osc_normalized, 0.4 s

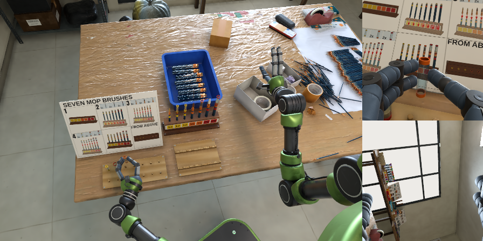R 598 -461 1160, 88 -41 26, -24 11 97, 126, tips 0 -75 146, 12 74 147, -12 74 147. L 670 228 856, 96 -27 0, -27 -96 0, 10, tips 0 14 145, 12 -13 147, -12 -13 147. Base. Camera 195 296 1912, 41 -32 -85, -57 -82 3

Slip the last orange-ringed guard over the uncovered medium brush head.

[0.000, -0.002, -0.001, 0.000, 0.000, 0.000, -1.00, 0.000, 0.000, 0.000, 0.000, 0.000, 0.000, 0.000, 0.000, 0.000, -0.027, -0.497, 0.240, 0.000, 0.003, -0.023, 1.00, 0.000, 0.000, 0.000, 0.000, 0.000, 0.000, 0.000, 0.000, 0.000, 0.000, 0.000, 0.000]
